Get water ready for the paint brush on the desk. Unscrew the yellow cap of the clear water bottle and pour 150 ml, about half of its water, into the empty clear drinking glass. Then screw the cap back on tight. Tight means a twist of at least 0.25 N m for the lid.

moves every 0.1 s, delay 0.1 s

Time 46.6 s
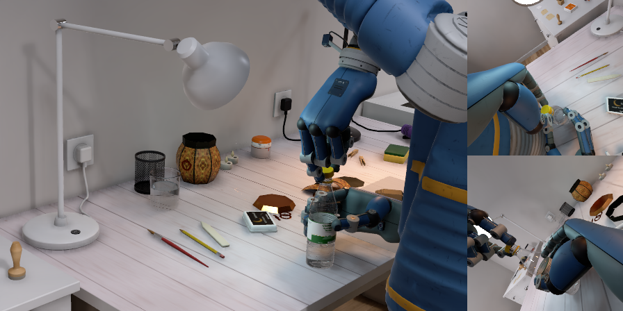C519 R559670648427499432432499573053t529534698i537614699m507613700r479612693e641588721 L556639646515598516565478573009t528449697i529400699m511428601r482431590e512508591

L505502504489500510500
L502503500490501509500
L500503498493501507500
hold
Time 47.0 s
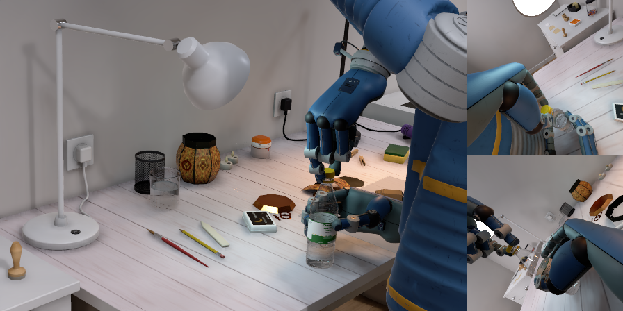C519 R559670648427499432432499573053t529534698i537614699m507613700r478612693e641588721 L556640646503600502566497575009t528449697i529400699m511428601r482431590e524511601

Rt498533492
L500499498
hold
hold
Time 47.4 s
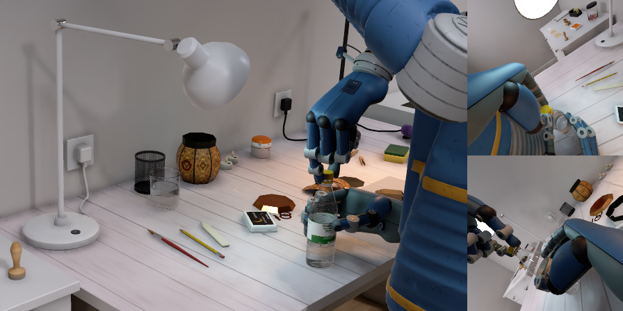C519 R558670648427499432432499573053t529534698i537614699m507613700r478612693e641588721 L556641646500600500567500574009t528449697i529400699m511428601r482431590e527513603

L500499499501507500500
L500499498501516500500
L500499498501529500500
L500499498500538500500
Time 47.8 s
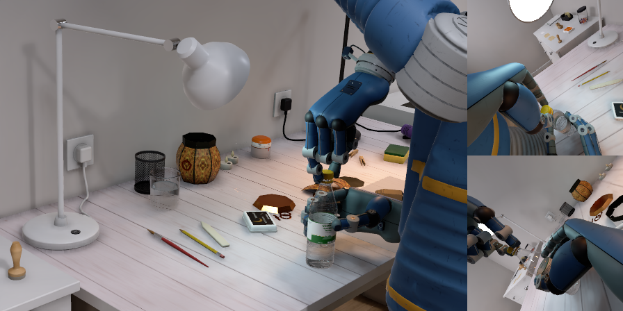C519 R558670648427499432432499573053t529534698i537614699m507613700r478612693e641588721 L556641646500600501576499566009t528449697i529400699m511428601r482431590e527511603

L500499498500548500500
L499500498501555501500e495476486
L499499498501559501500
L499499498501561501500
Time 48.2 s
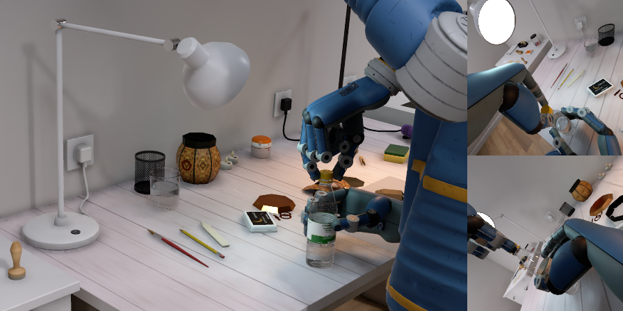C519 R558670648427499432432499573053t529534698i537614699m507613700r478612693e641588721 L556641646501600500598499518009t528449697i529400699m511428601r482431590e527504599

L499500498500561500500
L498499498501561500500
Rt497532492i499481496 L499499498501560500500
L499499498501560500500t502471490e453493449
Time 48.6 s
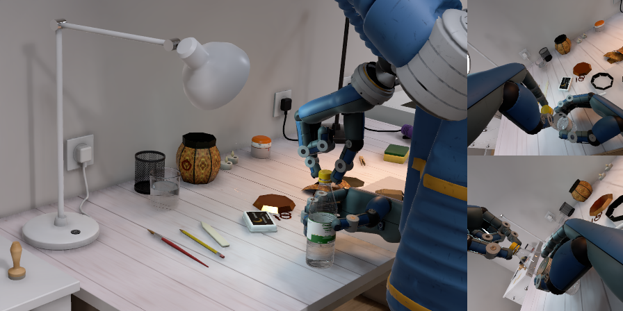C519 R558670648426499432432499574053t529535698i537614699m507614700r478612693e641588721 L555641646500600500576500435009t528449697i529400699m511428601r482431590e519495588

L500500499501558500500
L499500499501556499500
L499499499501550499500e468501459
L498499498501543499500t502475492i504524492
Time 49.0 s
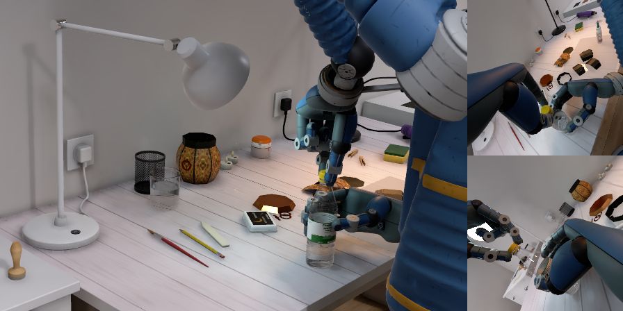C519 R558670648426499432432499574053t529534698i537614699m507614700r478612693e641588721 L556641647499600500521500402009t528449697i529400699m511428601r482431590e504491571

L498499498501528499500t501489497i502510497
Lt500501500i500499500
Lt500502500i500498500
Lt500503500i499498500
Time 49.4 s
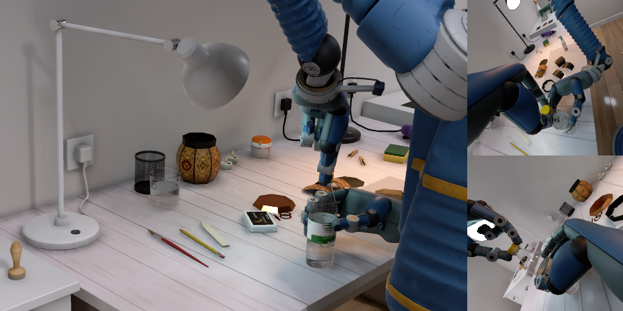C519 R558670648427499432432499573053t528534698i537614700m507614700r478612693e641588721 L555641646500600500479500402012t528451697i529398699m511428601r482431590e499490563

Lt500503500i499497500
Lt500503500
Lt500503500m500501502r500501502
Lt500503500i500498500m500501508r500502508
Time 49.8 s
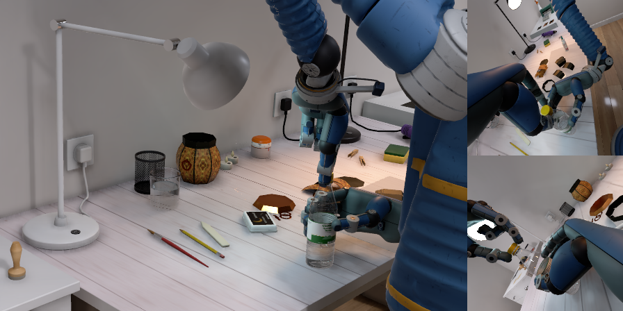C519 R558670648427499432432499573053t528534698i537614700m507614700r478612693e641588721 L555641646500600500480500402017t527455697i528395699m511428601r482431590e498491563

Rt496532492 L500499499500491500500t499502500m500501506r500502508
L500499499500479500500m500501511r500501509
L501499498500464500500t499501501i499499501m500499507r500502508e508508520
L501499498500454500500m499499506r500502507
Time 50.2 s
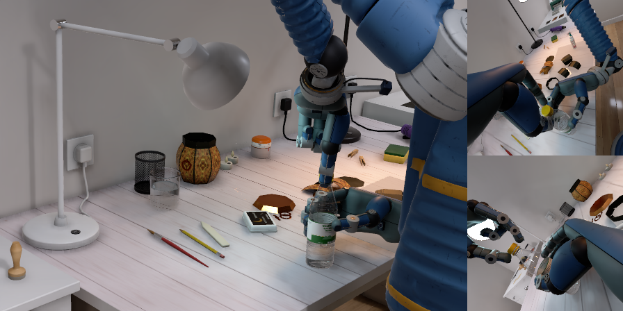C519 R558670648427499432432499573053t528534698i537614700m507614700r478612693e641588721 L555641646501600500496500400019t527457697i528393700m511430612r482434600e499491564

L501500497500448500500m499500504
L501499498499446501500i500500499m500500504r500500502
L502499497499445501500e544507554
L502500497498444501500m500500503
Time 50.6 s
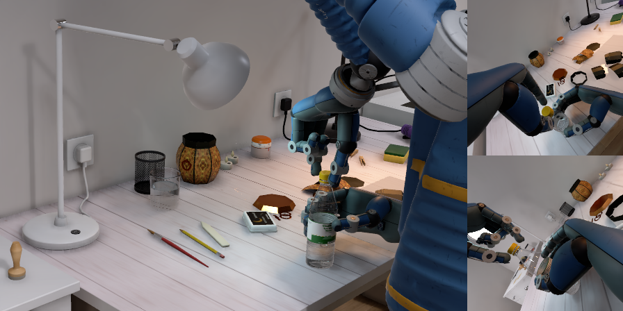C519 R559670648427499432432499573053t528534698i537614700m507614700r478612693e641588721 L555641646502600501558500419021t526458698i528392700m511430617r482435606e507494576

L502500497498444501500
L502500498498444501500
L503499498498444501500
L503499498499444500500
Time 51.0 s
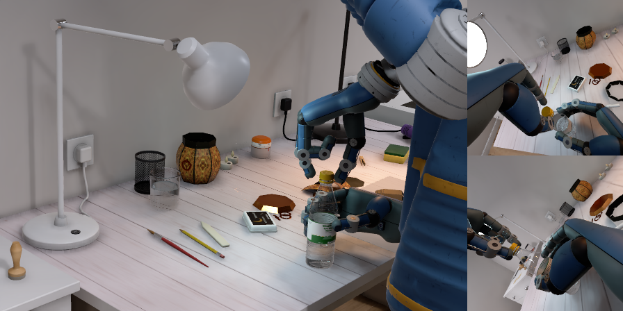C519 R559670648427499432432499573053t528534698i537614700m507614700r478612693e641588721 L555641646501600501598499478021t526458698i528391700m511430619r482435606e521498592

L503499499499445500500
L503500499499445500500
L503500499499449500500
L502499499499455499500
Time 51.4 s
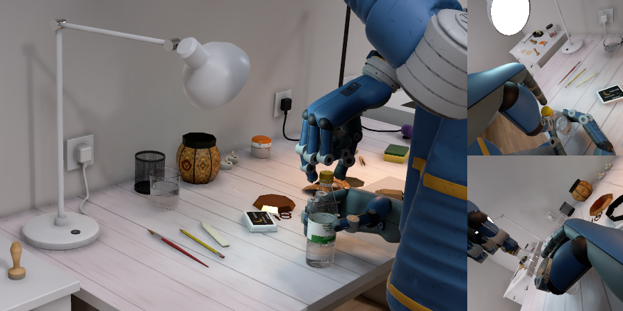C519 R559670648427499432432499573053t528534698i537614700m507614700r478612693e641588721 L556641646500600501588500547021t526458698i528391700m511430619r482435606e528507601

L501499499500470499500
L500499499500485499500
hold
hold
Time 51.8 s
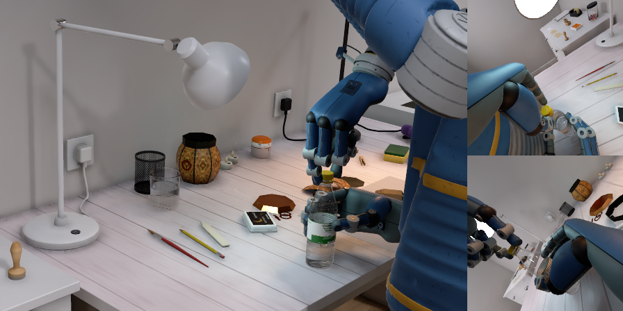C519 R558670648427499432432499573053t528534698i537614700m507614700r478612693e641587721 L556641646500600500566500575021t526458698i528391700m511430619r482435606e527512603

L501498499t500498500
L501497499501502500500t500496499i500501500
Lt501490498i501507499m500500497r500500497
L500498499t500493500i500506501m500500501r500500501
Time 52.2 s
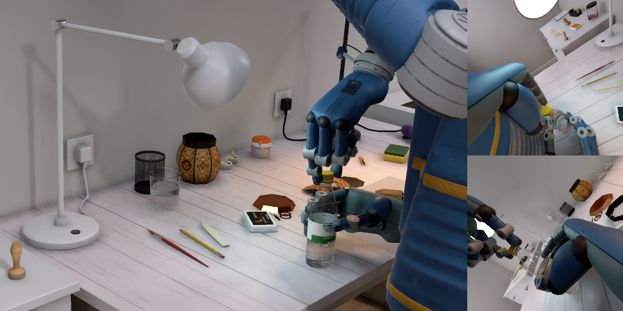C519 R558670648427499432432499573053t528534698i537614700m507614700r478612693e641587721 L556641646500600500567499574018t526455698i528392699m511430619r482435606e527512603

Lt500492501i501510501m500500501r500500501
Lt500502500i500499500
Lt501491496i501510496m500500497r500500497
Lt502478492i503521492m500501495r500500495
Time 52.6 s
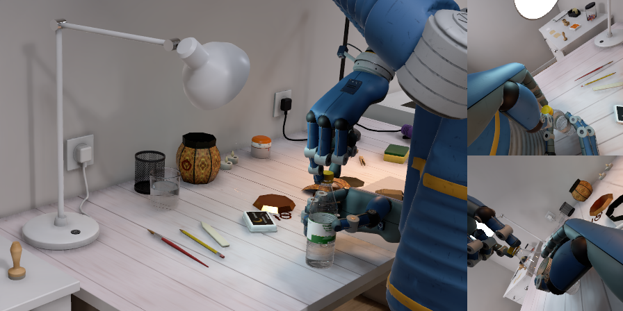C519 R558670648427499432432499573053t528534698i537614700m507614700r478612693e641587721 L556641646500600501568499574012t527451698i529397700m511430620r482435607e527512603

Lt503471490i504527490m500501495r500500495
Lt503473491m500500495r500500495
L500498498500502500500t503472491i505527491m500500495r500500495
L500498498500511500500m500500495r500499495
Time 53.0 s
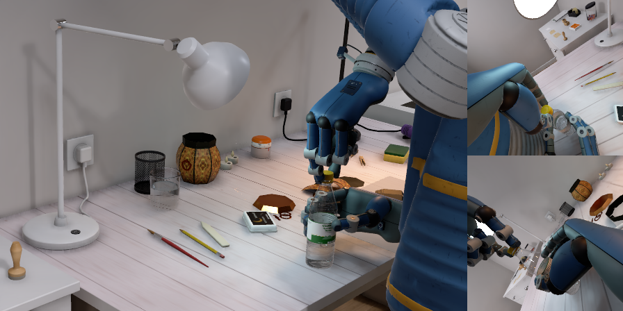C519 R558670648427499432432499573053t528534698i537614700m507614700r478612693e641587721 L556641646500600501567499574008t527449697i529399699m511430613r482435600e527512603

L500498498500524501500m500500495r500499496
L500498498500539501500m500500495r500499496
L500498498500551501500m500500495r500499496
L499498498500557500500m500500495r500499496
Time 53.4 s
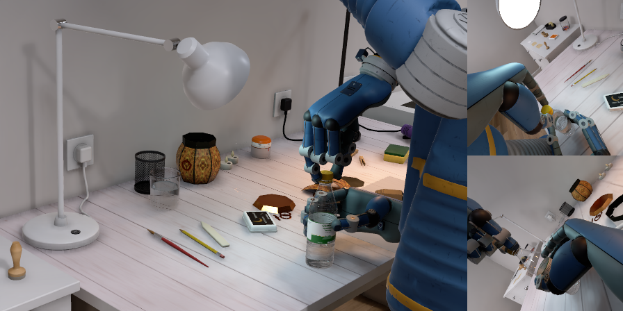C519 R558670648427499432432499573053t528535698i537614700m507614700r478612693e640587721 L556641646500600500588500547008t526449697i530399699m511430606r482434594e528509602

L499498498500558500500
L499498498501558500500t504472491m500498498r500498498
L499498499501558500500
L500498499501558500500
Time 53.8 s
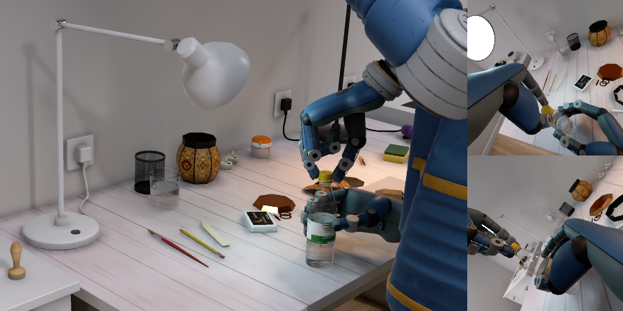C519 R558670648427499432432499573053t528535698i537614700m507614700r478612693e641587721 L556641646500600500599500483008t526449697i530399699m511430602r482433591e524500595

L500498499501557500500e462487458
L500498498501553500500
L499498498501548500500
L499498498501542500500e465499460
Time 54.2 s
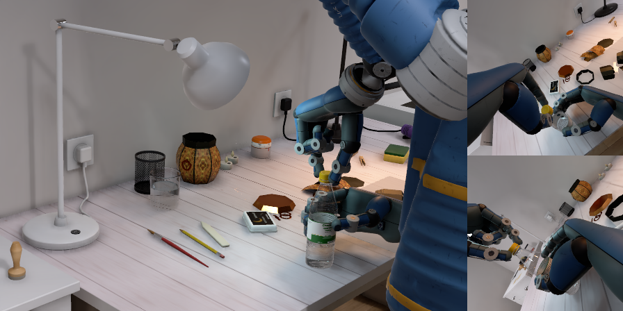C519 R558670648426499432432500574053t528534698i537614700m507614700r478612693e641588721 L556641646500600499555500417009t528449697i530399699m511429602r482431590e512494581

L500498499501536499500
L500498499501530499500
L500498499501526499500
L500498499501522499500
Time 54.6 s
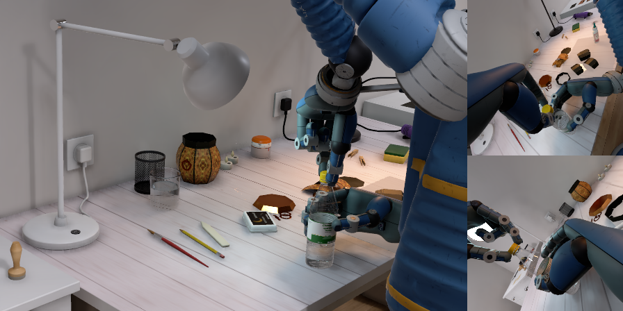C519 R559670648426499433433499574053t528534698i537614700m507614700r478612693e641588721 L556641646499600499513499401009t532449697i529398699m511429602r482431590e502492569

L500498499501518499500
L500498499501511499500t494474491m500499499
hold
hold
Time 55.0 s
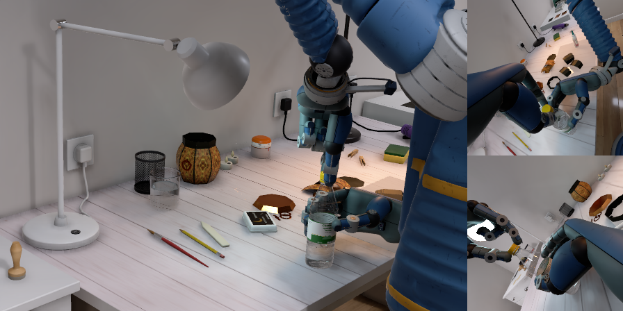C519 R559670648426499433433499574053t528534698i537614700m507613700r478612693e641588721 L555641646499600500493500400009t535448697i529398699m511428601r482431590e500491565

hold
Lt496487496i502514496
Lt501500500i500501500
R500502498 Lt500501500i500499500
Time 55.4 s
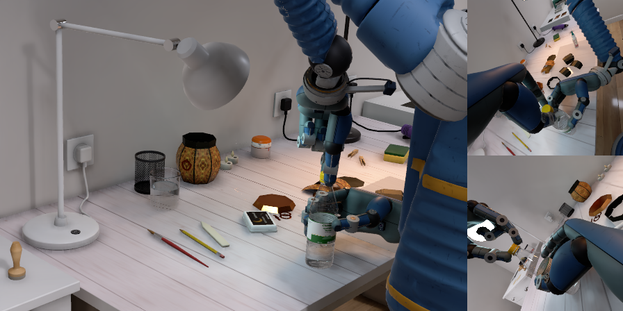C519 R559670648426499433433499574053t528534698i537614700m507613700r478612693e641588721 L555641646500600500493500400009t535448697i528398699m511428601r482431590e499492564

Lt499502500i500497500
Lt499503500i500496500
Lt497508500i499494500m500500503r500502504
Lt494510500m500501509r500502508
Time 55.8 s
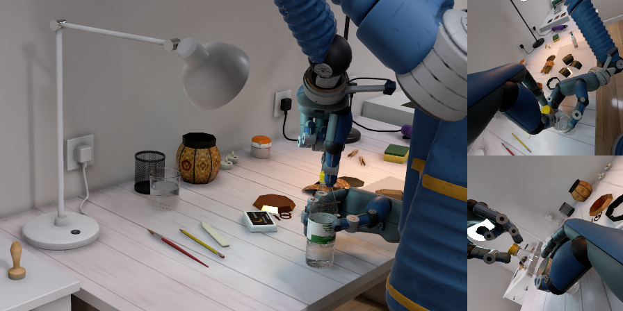C519 R558670648426499432432499574053t527534698i537614700m507614700r478612693e641588721 L556641646500600500493500400014t535452697i528395699m511428601r482431590e499492564

Lt493508500m500501509r500502508
Lt495503500m500499507r500501509
Li500499500m499501509r500501508
Lm500502506r500501506
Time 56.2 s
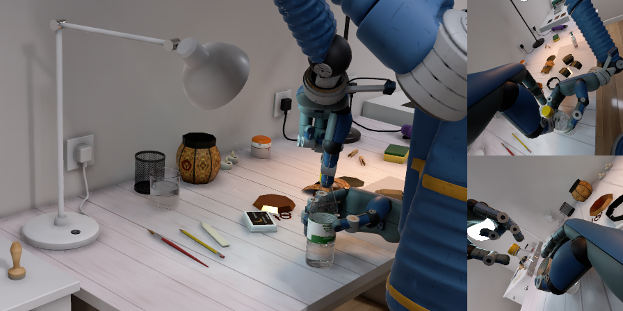C519 R559670648427499432432499573053t527534698i537614700m507614700r478612693e641588721 L556641646500600500493500400026t527461697i527390699m511428611r482434601e499492564

R500501499 Lm500502506r500501504
R500500499 Lm500500503
R501499499 Lm500499503
Rt498516497i500490498m500494498r500498500
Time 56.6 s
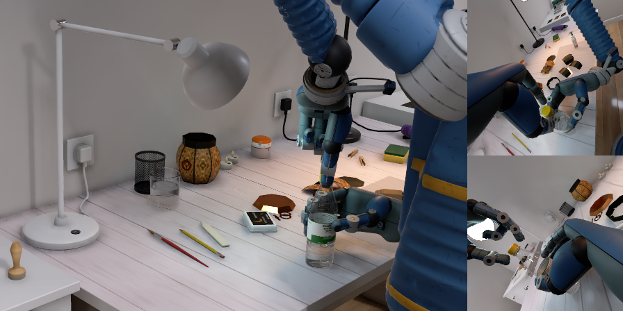C519 R558670648427500432432500573053t527534698i537614700m507614700r478613693e641587721 L556641646500600500493500400025t527461697i528389699m511430618r482436606e499492564

Rt501500500i501500500m500499500r500499500
R500499499t501499500i500502500m500501500r500501500
Rt501499500i500503500m500503500r500503500
Rt500498500i499504500m500504500r500504500
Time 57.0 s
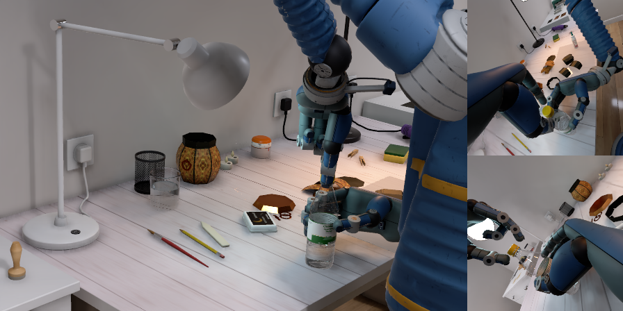C519 R559670648427500432432500573059t527531698i537616700m507615700r478614694e641587721 L555641646500600500493500400026t527461698i528389699m511430619r482436607e499492564

Ri500504500m500505500r500506500
Rt499498500
Rt499500500i500501500m500501500
Rm500500499 L500495499t499505500i499496500
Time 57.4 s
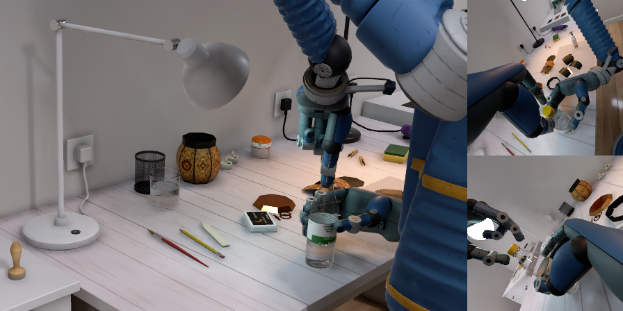C519 R559670648427500432432500573066t527529698i537620700m507621700r478620694e641587721 L556641646500600500493500400026t527461698i528389699m511430619r482436607e499492564

L500489499
Rt500493500i500508500m500508500r500508500 L500479498
Rt500488500i500513500m500513500r500513500 L501468498e517471486
L501458498t500503500i499497500e525460481
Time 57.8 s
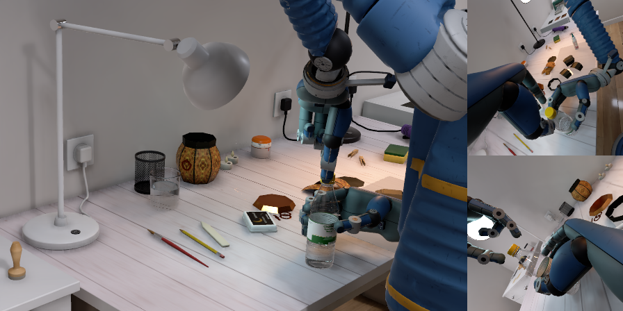C519 R559670648427500432432500573073t526525698i537624700m507625700r478625694e641587721 L555637646500600500493500400032t526466698i527385699m511430620r482436607e501488562

L500450498
L500452499
L500462499i500499500
R501499499 L500476499
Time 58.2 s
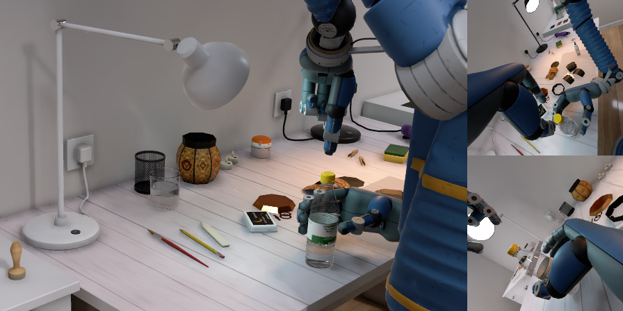C519 R559670648427500432432500573090t526517698i537633700m507633699r478633694e641587721 L556620646500600501493501400036t526468697i526383700m511430620r482436607e511473553

R502499501
R506498506t500495500i500505500m500505500r500505500
R513496512e513494506
R521494519e520488510 L501498498
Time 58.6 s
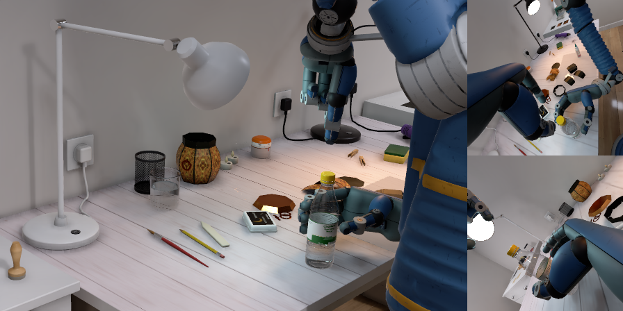C519 R560670649427500432432500573095t526515698i537635700m507636699r478636694e641586721 L555616646500600500493500400036t526468698i527382700m511430620r482436607e518466551

R529490525
R532484530t500497500i500503500m500503500r500503500
R534478532t500497500
R530477529
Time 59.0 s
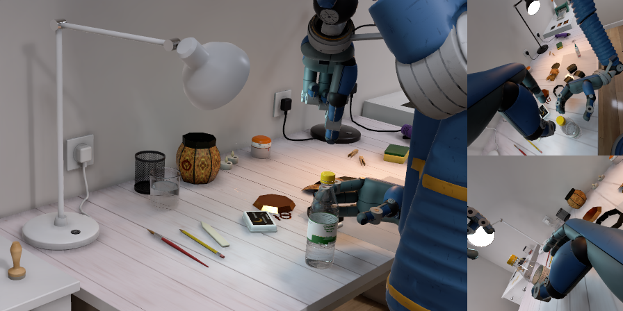C519 R570666659426501432432500574102t526511698i537639700m507639699r478640694e650581725 L556616646500600500493500400036t526468698i527382700m511430620r482436607e518466550

R523481521
R514487512
R506493504
hold
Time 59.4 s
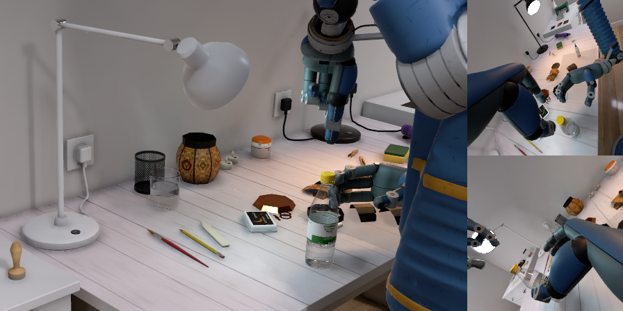C519 R579660667426501432432500574104t526510698i537640700m507640699r478641694e659571729 L556616646500600500493500400036t526468698i527382700m511430620r482436607e518466550

hold
hold
hold
hold
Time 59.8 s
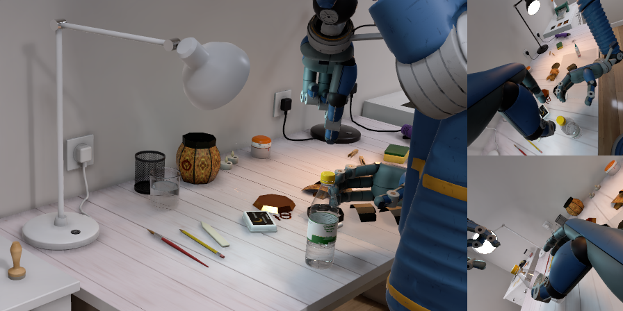C519 R579660667427500432432500573104t526510698i537640700m507640699r478641694e659571729 L555616646500600500493500400036t526468698i527382700m511430620r482436607e518466550

hold
R500498499
hold
hold
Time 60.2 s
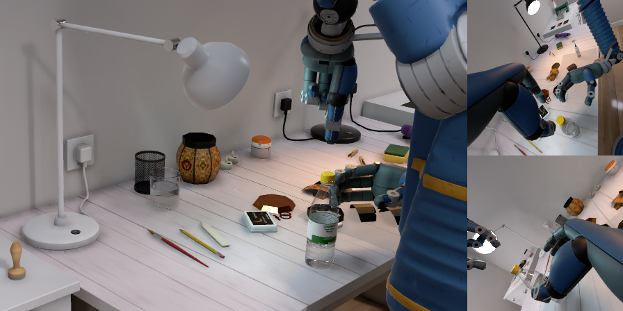C519 R579660667427500432432500573104t526510698i537640700m507640699r478641694e659571729 L556616646500600500493500400036t526468698i527382700m511430620r482436607e518466550

hold
hold
hold
hold
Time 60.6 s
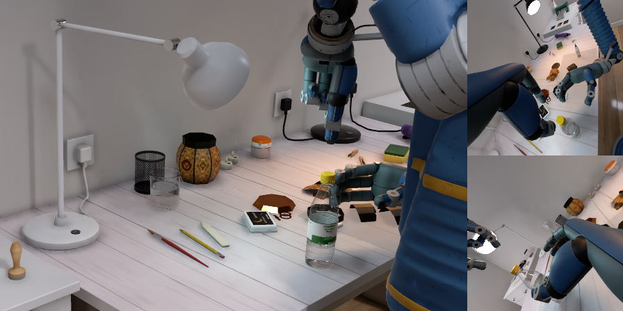C519 R579660667427500432432500573104t526510698i537640700m507640699r478641694e659571729 L556616646500600500493500400036t526468698i527382700m511430620r482436607e518466550

hold
hold
hold
hold
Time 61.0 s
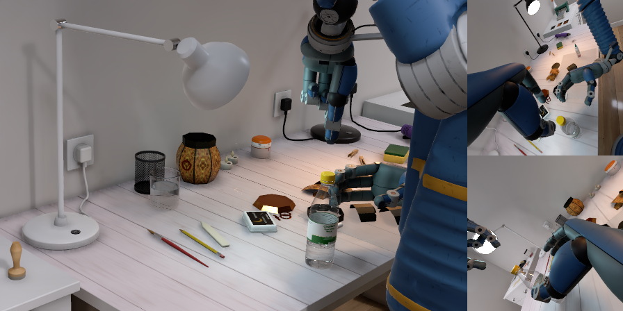C519 R579660667427500432432500573104t526510698i537640700m507640699r478641694e659571729 L555616646500600500493500400036t526468698i527382700m511430620r482436607e518466550

done
